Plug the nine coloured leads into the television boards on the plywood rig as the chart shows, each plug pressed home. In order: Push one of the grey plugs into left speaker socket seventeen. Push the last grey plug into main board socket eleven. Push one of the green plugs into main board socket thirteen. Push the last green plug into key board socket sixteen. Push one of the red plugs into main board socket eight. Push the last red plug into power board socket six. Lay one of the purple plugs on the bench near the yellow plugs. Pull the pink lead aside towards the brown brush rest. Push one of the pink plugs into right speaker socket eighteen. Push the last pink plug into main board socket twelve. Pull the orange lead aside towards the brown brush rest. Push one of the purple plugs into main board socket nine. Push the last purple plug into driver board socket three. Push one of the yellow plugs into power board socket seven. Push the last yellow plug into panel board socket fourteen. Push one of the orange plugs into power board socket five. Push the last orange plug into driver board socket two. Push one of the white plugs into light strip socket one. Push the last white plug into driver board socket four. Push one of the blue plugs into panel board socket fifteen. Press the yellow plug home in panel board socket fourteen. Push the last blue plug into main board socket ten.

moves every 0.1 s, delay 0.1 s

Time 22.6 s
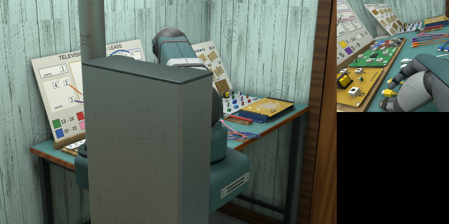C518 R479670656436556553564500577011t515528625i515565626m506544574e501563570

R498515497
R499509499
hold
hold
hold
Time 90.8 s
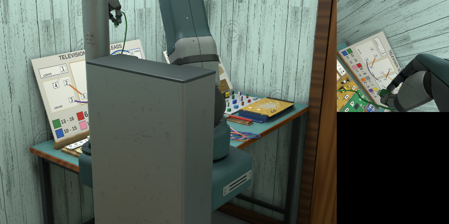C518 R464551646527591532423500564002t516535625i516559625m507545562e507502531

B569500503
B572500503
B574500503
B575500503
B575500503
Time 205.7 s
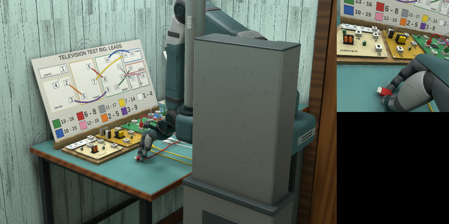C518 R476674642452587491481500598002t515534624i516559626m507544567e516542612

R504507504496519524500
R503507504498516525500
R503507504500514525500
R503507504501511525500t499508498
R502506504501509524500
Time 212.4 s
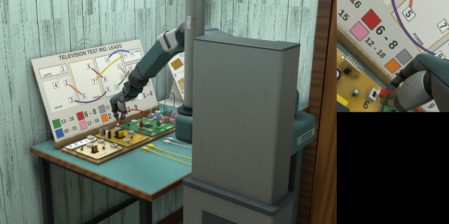C518 R453661707503599515429491569002t515534625i516558626m507544565e519562623

R498507500500491491500
R498507501500493493500
R499504502
R499503502
R499503502500500500500
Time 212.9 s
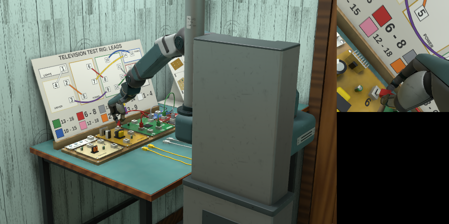C518 R452663708510598516423498563002t515534625i516558626m507544565e518568623

R500502500
R501502497
R499500495
R496500494499500500500
R495500494498501501500t501509497i501491497
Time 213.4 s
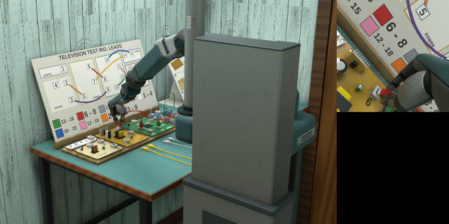C518 R451664707510598516422498563002t515534625i516559626m507544565e518567623

R496500495497503502500t502510497i502489497m500500499
R497500495497505503500t502512496i502488496m500501498
R497501496497505503500t503513496i502487496
R498501498498503502500t503514496i502486495
Rt503514496
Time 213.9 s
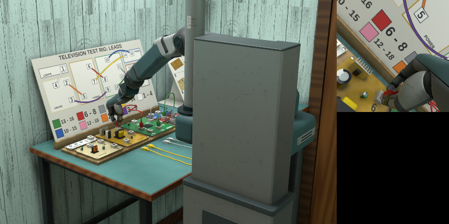C518 R450664705507599511427497568002t514535624i516558626m507545564e517567622

R501501500499501500500
R502501500m500500499
hold
hold
hold
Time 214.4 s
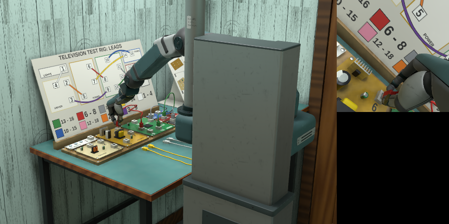C518 R450664705507599510427498569002t513535625i516558626m507545563e517567622

hold
hold
R498501499499502501500
R497502498498503502500t503515495i503485494
R499503498500499500500
R501503498503496498500
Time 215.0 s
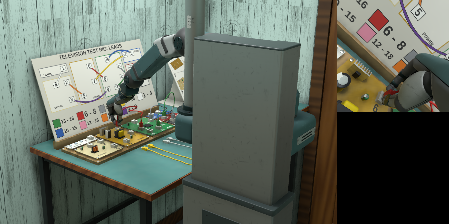C518 R450664705506599509428498570001t513535624i516558626m507545563e517568622

R501503498501500501500i502485495
R500503499498505504500
R500503501499504503500
R500504502502499500500
R501504500504496499500
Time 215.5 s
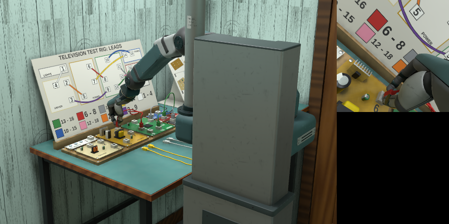C518 R450664705504599511429495570001t512535624i516558626m507545563e517567622

R501505498504496499500
R501505498501500501500
R500505500499503502500
R500505501498503502500
hold
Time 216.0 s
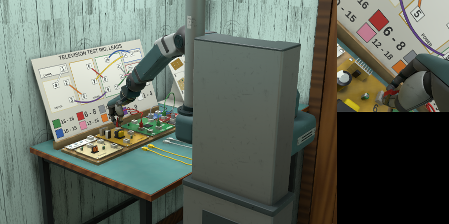C518 R450664705502599513429492570001t512536624i516559626m507545563e518566622

hold
R500505500500500500500
hold
R500505499t504516495i503483494
R499506499501498499500t504518494i503481493
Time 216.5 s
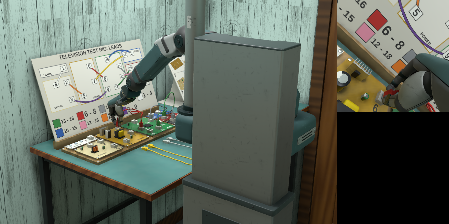C518 R450664705502599513430492571001t512536624i516559626m507545563e518566622

R498507498502497499500
R500507499500500500500
R502507499498503501500
R503508499500500500500
R502509499501498498500
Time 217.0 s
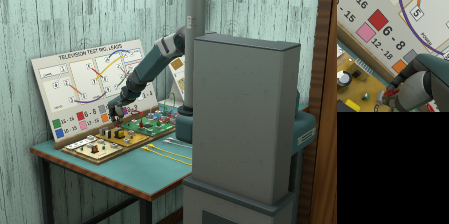C518 R450665705501599514429491570001t512536624i516559626m507545563e518566622

R500509499500500499500
R499509499498502501500
R499509499499501500500
R499509500500499499500
R500509499
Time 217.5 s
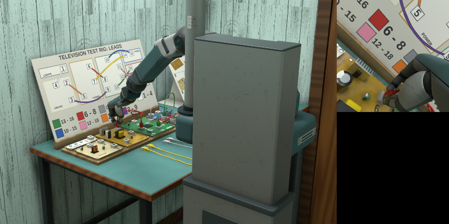C518 R450665705501599514429491570001t512536624i516559626m507545563e517566622

R501509499
hold
hold
hold
hold
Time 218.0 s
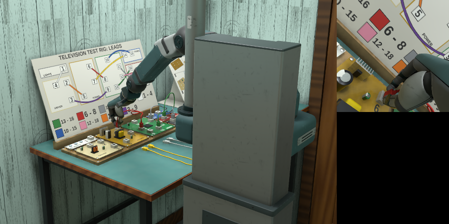C518 R450666705502599515429491569001t512536624i516559626m507545563e517567622

R501504499
R502502498
R501502497500499499500
R501502496501498498500
R500502497500499499500
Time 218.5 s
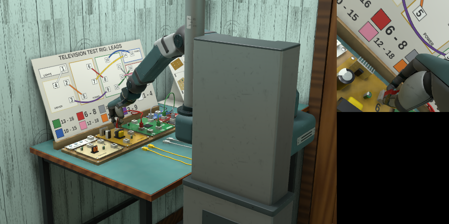C518 R450665704502599516427491568001t512537624i515559626m507545563e517565622

R499503499498501501500
R499503501498503501500
R500503502498503501500
R501504502499501500500
R501504501501499499500
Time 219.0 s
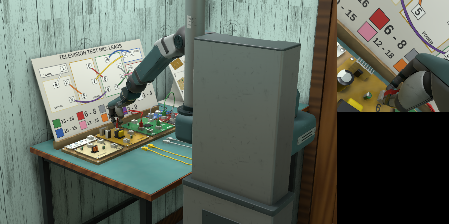C518 R450666705501599513429491570001t512536624i516559626m507545563e517566622

R502505499502497498500
R502505497
R501506497
R500507498498501500500
R500507500497503501500
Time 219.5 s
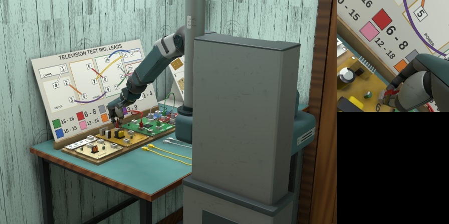C518 R450666704502599514428491569001t512536624i516559626m507545562e517566622

R500507501498503501500
R500507500499501500500
R501507499500499499500
hold
R501507499500499499500
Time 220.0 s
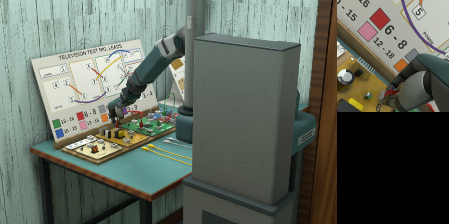C518 R450666705501599514429491570001t512536624i516558626m507545562e517566622

hold
hold
R500505499
R500503499t504516495i503483494
Rt504515495i503484494
Rt504514496
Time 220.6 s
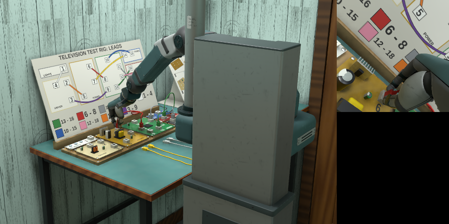C518 R450666705501599514429491570001t512536624i516559626m507545562e517566622

Rt504513496i502485495
hold
Rt504513496i502486495
Rt504509497i502490496m499500502
Rt503501499i500498498m499499507
Rt503495500i500504499
Ri500504500m500499509
Rt502495500i499504500m500500508
R500500499m500500508
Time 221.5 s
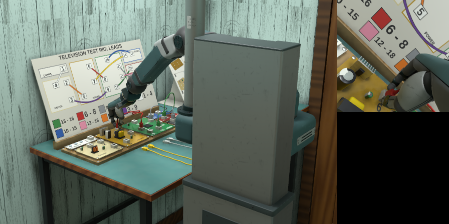C518 R450666704502599514429491570007t515531624i516563625m506544572e517566622

R496495495500499500500t500499500i500501500
R492488491500498500500i500499500
R491479490499498499500
R492470491498498498500m500500499
R494461494496499496500m500500498
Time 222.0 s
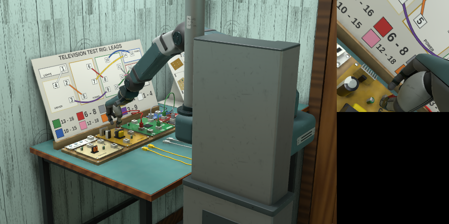C518 R447659701502599513427493568009t515530624i515563625m506544577e516560620

R496459497494499495500
R498471499m500500498
hold
R500499499
hold
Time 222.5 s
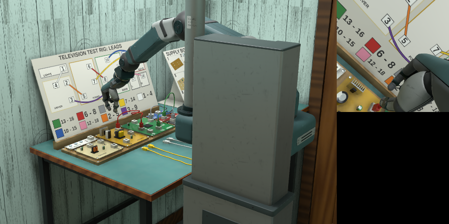C518 R446647700507599508426500567008t515530624i515563625m506544574e517554618

R505500502499503501500t500498500i500503500
R528501512494516506500
R554501523490530512500
R569500529489538516500
R572501528490539518500
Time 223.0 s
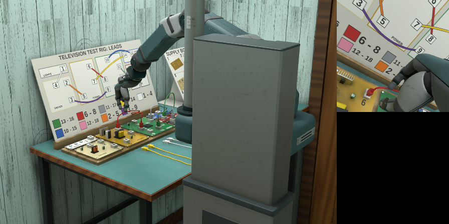C518 R463647706492600497454500589012t515528624i515565625m506544574e525548622

R573502527493538519500
R573503527496537520500
R573503526499535520500
R573503526501533520500
R573503525503530520500
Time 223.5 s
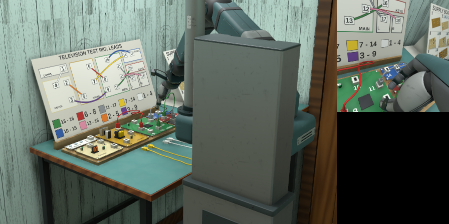C518 R498648719456590507517500599012t515528624i515566625m506544574e542541627

R573503525505528520500
R572504524508526519500
R570505523509524518500
R564508521510520516500
R555514519509517513500
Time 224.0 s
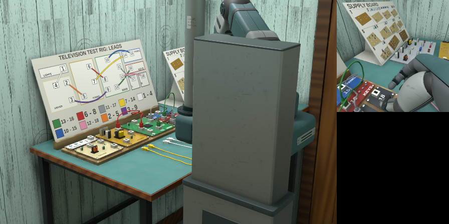C518 R533650731440569542558501582012t515528624i515566625m506544574e557545633

R542522514507512509500
R529529510506508506500
R520534506505505504500
R515534504503504503500
R509522502
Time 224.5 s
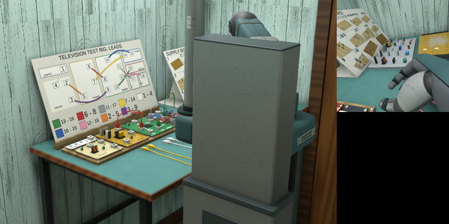C518 R547664737440557556569501573012t515528624i515566625m506544574e563561639

R505508501
hold
hold
hold
hold
R492505491501499500500
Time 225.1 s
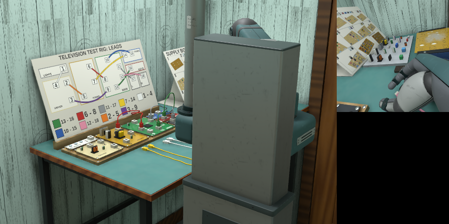C518 R548666737440557557569501572012t515528624i515566625m506544574e564563640

R485511483501497500500
R484516483
R489516488501498501500
R494516494
R498515498
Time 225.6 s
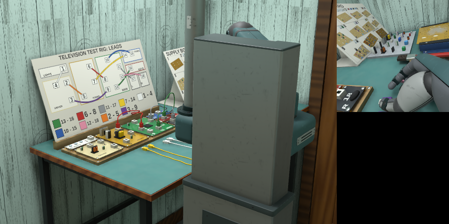C518 R542673731438555556567500574011t517529624i515566625m506544574e561567640

R499510499
hold
Rt498498500
hold
Rt498499500
hold
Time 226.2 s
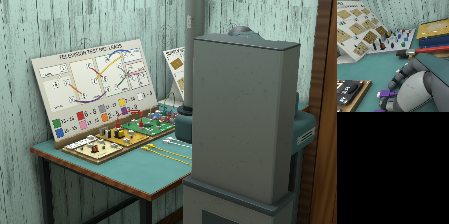C518 R542675730438555556567500574011t516528624i516565625m506544574e561570640

Rt499503500i500496500
R500502500
Rt499504500i500495500
R500503500t499504500i500495500
Ri500494500
Rt499504500i500494500
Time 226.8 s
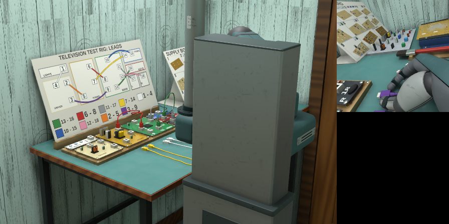C518 R542675731438555556567499574005t516532624i516561626m506544574e561570640

Rt499504500i501493499
R500500500t499501500i500496499
R500492500t499507497i501490496m500500499
R500482500t500513495i502484494m500500497
R500476500t501514495i502486495
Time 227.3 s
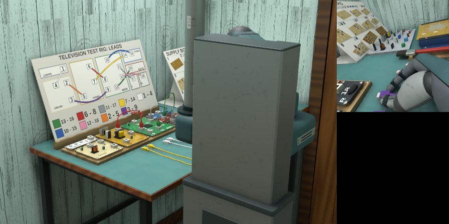C518 R542673731438555556567500574003t516532624i516557625m506544574e561566640

R500479499t501509498i501493498m500500497
R500488500t501508498i501494498m500500497
Rm500500497
Rm500500497
Rm500500497
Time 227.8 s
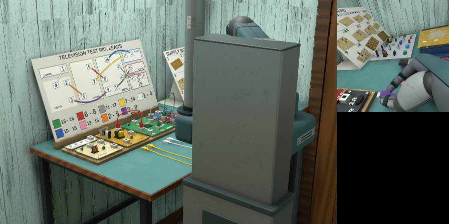C518 R542666731438555556567500574003t516533624i516558626m506544567e561561639

hold
Rm500500497
R499487500497498496500
R498466500493496492500
R497450500491494488500i502492497m500501497
R497446499490492487500
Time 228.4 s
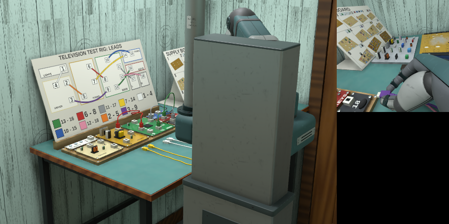C518 R542653730442567546562499578003t516533624i516557625m507545564e561549635

R497446499490491486500t501510497i501491497
R496447500490490486500t501512496i501489496
R496447500491489486500t501514496i501488496
R496447500491488485500t501515495i502486495
R496447500492486485500t502516494i503484494
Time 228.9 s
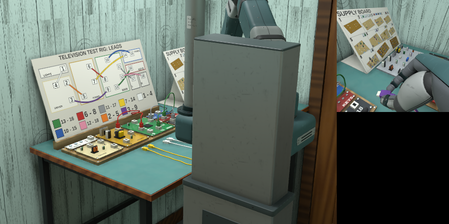C518 R541629730453584526548500588002t516534624i516558625m507545563e562528624

R495447501493485485500
R495448500494483484500
R495448500494481483500t501515495
R495448500496479482500t501513496i502486495
R494448499497476481500t501514495i502484494
